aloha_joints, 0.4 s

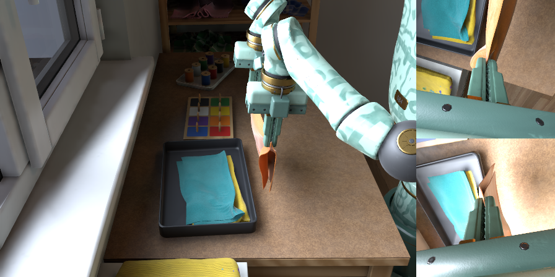R joints 103 26 -117 103 -115 76 -34, 459 -108 197, 9 -1 -100, -100 1 -9, 2. L joints 55 21 -56 101 105 -140 25, 457 100 196, 8 0 -100, -100 0 -8, 3. Torso joints 395. Base. Camera 620 882 715, -4 -84 -54, -100 6 -3
[0.967, 0.363, -0.981, 1.765, 1.827, -2.437, 0.434, 0.02, 1.790, 0.456, -2.043, 1.792, -2.006, 1.324, -0.594, 0.02, 0.395, 0.000, 0.000, 0.000]

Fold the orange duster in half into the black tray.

[0.971, 0.360, -0.987, 1.764, 1.829, -2.440, 0.441, 0.03, 1.790, 0.463, -2.042, 1.798, -2.007, 1.320, -0.593, 0.00, 0.395, -0.001, -0.002, -0.002]
